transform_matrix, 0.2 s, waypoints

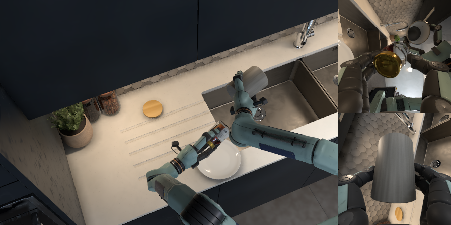R 703 29 1248, 78 -48 -40, -54 -20 -82, 85, tips 0 -55 176, 15 54 178, -15 51 178. L 599 200 1145, 31 -95 -6, -3 -7 100, 61, tips 0 41 176, 15 -44 178, -15 -41 178. Camera 20 539 2460, 49 -14 -86, -37 -93 -6
right matrix: -0.309 -0.540 0.782 0.703 -0.854 -0.205 -0.479 0.029 0.419 -0.816 -0.398 1.248; gripper: 0.085; thumb: 0.000 -0.055 0.176; index: 0.015 0.054 0.178; middle: -0.015 0.051 0.178
left matrix: 0.950 -0.027 0.312 0.599 0.310 -0.071 -0.948 0.200 0.048 0.997 -0.059 1.145; gripper: 0.061; thumb: 0.000 0.041 0.176; index: 0.015 -0.044 0.178; middle: -0.015 -0.041 0.178

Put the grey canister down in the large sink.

right matrix: -0.301 -0.561 0.771 0.715 -0.906 -0.085 -0.415 0.014 0.298 -0.824 -0.482 1.234; gripper: 0.070; thumb: 0.000 -0.023 0.171; index: 0.015 0.026 0.174; middle: -0.015 0.025 0.174
left matrix: 0.952 0.011 0.306 0.597 0.300 -0.227 -0.927 0.196 0.059 0.974 -0.219 1.134; gripper: 0.046; thumb: 0.000 0.012 0.167; index: 0.015 -0.017 0.172; middle: -0.015 -0.016 0.172
